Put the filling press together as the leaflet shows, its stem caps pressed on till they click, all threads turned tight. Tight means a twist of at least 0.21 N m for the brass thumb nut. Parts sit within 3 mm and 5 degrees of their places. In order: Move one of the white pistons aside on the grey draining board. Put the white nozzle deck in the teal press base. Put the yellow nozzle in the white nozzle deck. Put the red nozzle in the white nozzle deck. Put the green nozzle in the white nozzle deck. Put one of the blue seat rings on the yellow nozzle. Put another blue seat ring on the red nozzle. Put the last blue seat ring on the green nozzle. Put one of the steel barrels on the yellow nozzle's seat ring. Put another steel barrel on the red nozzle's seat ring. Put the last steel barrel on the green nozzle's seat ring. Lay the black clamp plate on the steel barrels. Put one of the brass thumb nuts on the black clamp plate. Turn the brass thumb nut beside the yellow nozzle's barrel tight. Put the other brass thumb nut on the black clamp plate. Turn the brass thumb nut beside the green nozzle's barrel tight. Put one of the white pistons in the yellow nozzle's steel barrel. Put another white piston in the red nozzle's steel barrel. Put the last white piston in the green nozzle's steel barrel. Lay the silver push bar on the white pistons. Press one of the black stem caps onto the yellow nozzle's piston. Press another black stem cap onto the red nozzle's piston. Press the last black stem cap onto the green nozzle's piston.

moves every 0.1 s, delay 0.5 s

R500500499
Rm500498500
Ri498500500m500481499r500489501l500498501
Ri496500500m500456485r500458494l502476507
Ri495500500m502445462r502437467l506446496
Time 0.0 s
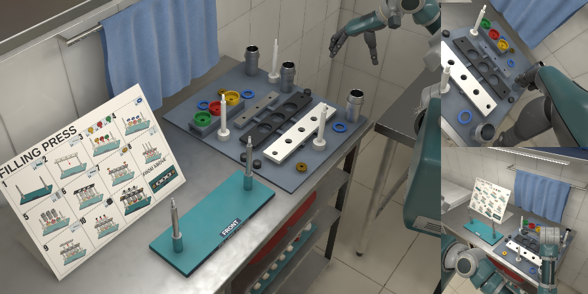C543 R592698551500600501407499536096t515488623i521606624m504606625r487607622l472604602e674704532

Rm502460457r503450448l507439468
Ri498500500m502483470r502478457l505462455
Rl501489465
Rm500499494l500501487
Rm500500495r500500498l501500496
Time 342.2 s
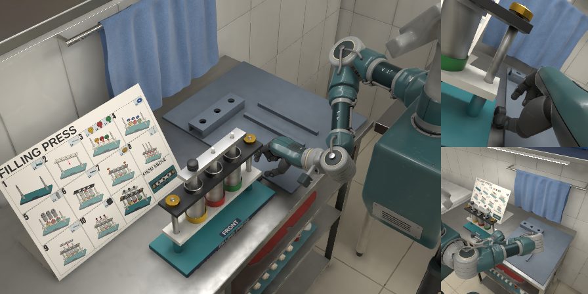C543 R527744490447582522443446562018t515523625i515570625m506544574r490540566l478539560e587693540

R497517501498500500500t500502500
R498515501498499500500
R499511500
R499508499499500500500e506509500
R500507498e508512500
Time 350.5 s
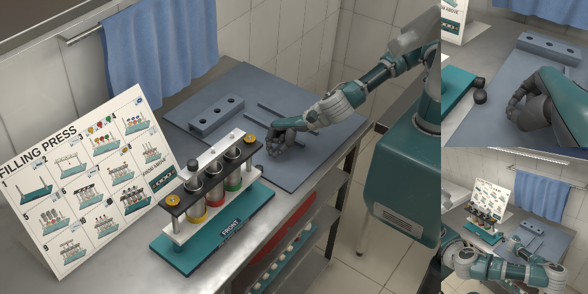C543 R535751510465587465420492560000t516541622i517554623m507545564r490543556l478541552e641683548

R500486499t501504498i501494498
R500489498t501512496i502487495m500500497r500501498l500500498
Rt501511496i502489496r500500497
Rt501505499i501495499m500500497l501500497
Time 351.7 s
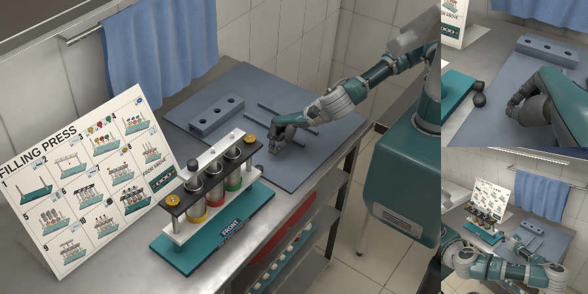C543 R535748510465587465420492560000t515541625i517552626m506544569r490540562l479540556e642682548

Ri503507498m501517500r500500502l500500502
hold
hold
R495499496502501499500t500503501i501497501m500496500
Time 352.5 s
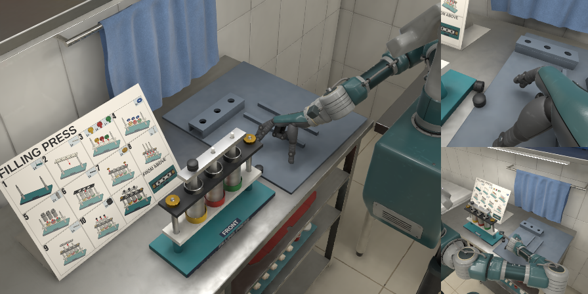C543 R536748510465587465420492560096t515488623i523605625m506605626r490540566l478539559e642682548

R488495487510507487500t499512500i500489500m500488500e447487501
R490495486510507487500t500514500i500488500m500488500e445488496
R491495485510506487500t500512500i500489500m500488500
R493496485510506487500t500509500i500490500m500495500
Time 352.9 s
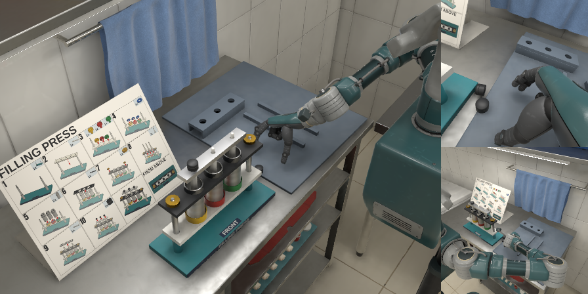C543 R532747508469591472423493563079t516499624i523594626m506594625r490540566l478539559e634681550

R494495484509505488500t500502500i500495500m500495500
R496495485506504491500t500502500i500497500
R497496487504503495500i500498500
R499498492502501497500t501508499i500495499m500496499r500500499l501500499
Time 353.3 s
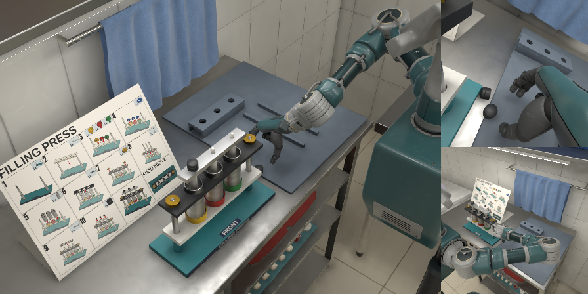C543 R528746504484598488428497569050t515515624i524580626m506579625r490540566l478539559e613677550

Rt500501500i500499500m500499500r500500501l501500500
Ri500501500m500501500
Rr500500501
R499501498t500499500
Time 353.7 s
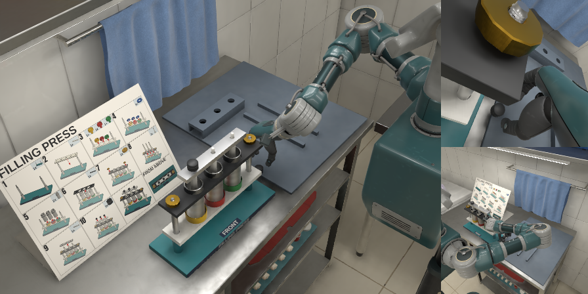C543 R526744498499600500433500574037t515520624i523572626m506572625r490540566l478539559e592673544

R499506498500499500500
R499512497500497500500
R499514498e498506501
R500514498500498500500e498505499
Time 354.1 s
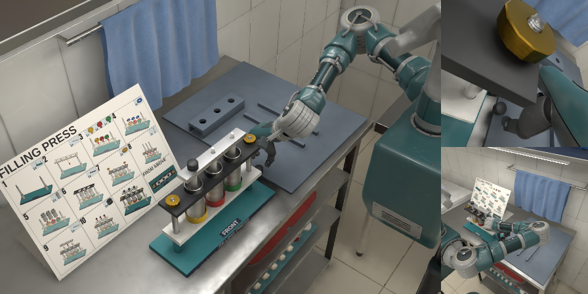C543 R526744497500600500433500574034t515522624i523571625m506571625r490540566l479539559e590673543

R500512498
R501510498
R500505498
hold
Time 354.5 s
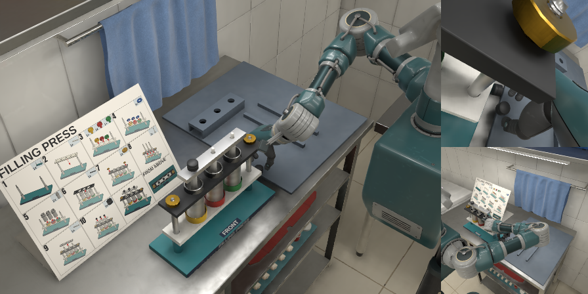C543 R526748497500600500431500572035t515522624i524572625m506572625r490540566l479539559e590675543

hold
R500500499t500503500i500497500m500498500
Rt500505500i500495500m500496500
Rt500505500i500495500m500496500
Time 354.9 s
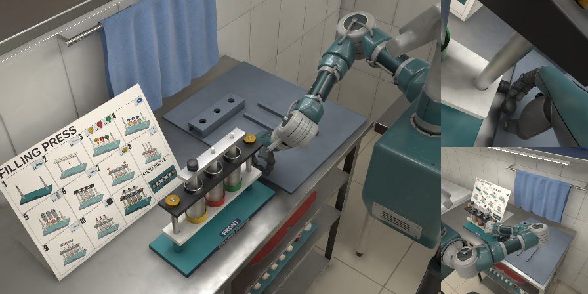C543 R526752497500600500430500572035t515522624i524572625m506572625r490540566l479539559e589677543

Rt500504500i500495500m500496500
Rt500504500i500495500m500496500
Rt500504500i500495500m500496500
Rt500504500i500494500m500496500
Rt500499500i500499500m500496500
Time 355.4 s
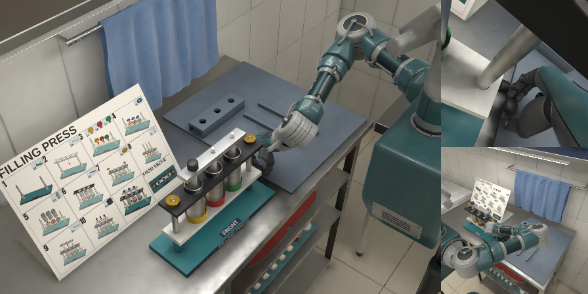C543 R525752497500600500430500572029t515525624i524568625m506569625r490540566l479539559e589677543

Rm500498500
Rt501510497i499494498m500497498r500500499l500500499
Rt502520494i499490497m500494497r500500497l500500497
hold
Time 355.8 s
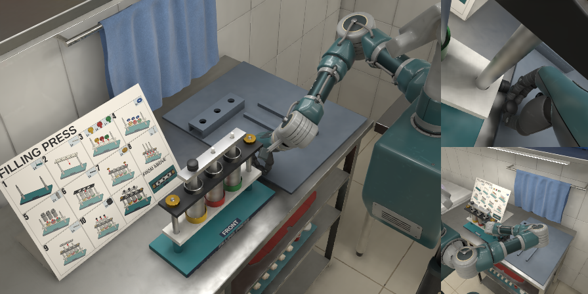C543 R525752497500600500430500572020t515529625i524563626m506565625r490540566l479539559e589677543

Rr500500497l501500497
Ri498491497r500500497l501501498
Rm499493497r500500497l501501498
Rr500500497l500500498
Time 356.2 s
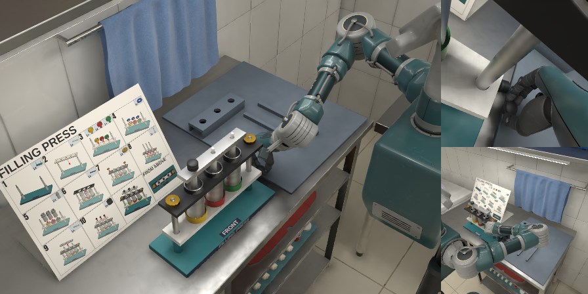C543 R525752497500600500430500572017t515530624i524561625m506563625r490540565l479539558e589677543

hold
Rt502517495r500501497l500500498
hold
Rt502518494i498490496r500501498l500501498
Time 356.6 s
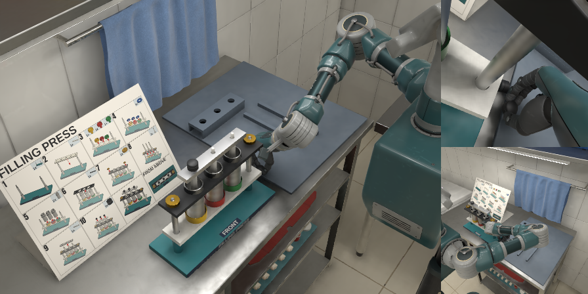C543 R525752497500600500430500572016t515531624i524561625m506563625r490540562l479540555e589677543

Rm500492497r500501498
R500499499t502519494l500501499
R502494499i498490497r499501499l500501499
R505488499t502520494i498489497r499502499
